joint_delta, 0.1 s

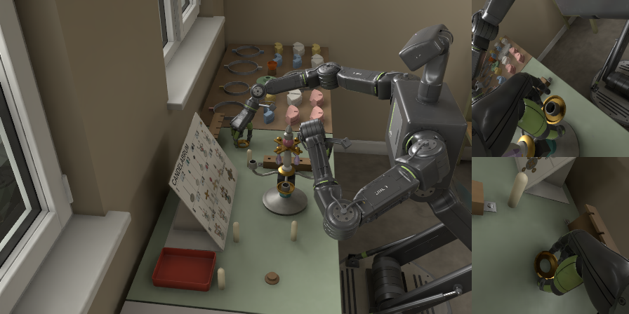R joints 81 39 -99 47 126 -50 -57, 639 -293 15, 0 0 -100, 65 76 0, 33, tips 15 14 124, 15 80 126, 6 43 71, -10 40 63, -22 40 57. L joints 69 40 -59 121 104 -81 -31, 322 55 166, 0 -1 -100, 33 94 -1, 46, tips 15 -5 124, 15 -89 126, 6 -43 73, -10 -41 64, -22 -40 57. Torso joints 332. Base. Camera 418 1376 1106, 12 -81 -57, -99 -14 -2

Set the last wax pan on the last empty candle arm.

R516510495526487499518485t501516498i501484498m500500497r500500497l501501498 L488571529566513527575499t500500500i500500500m500500501r500500501l501500501 B500500500
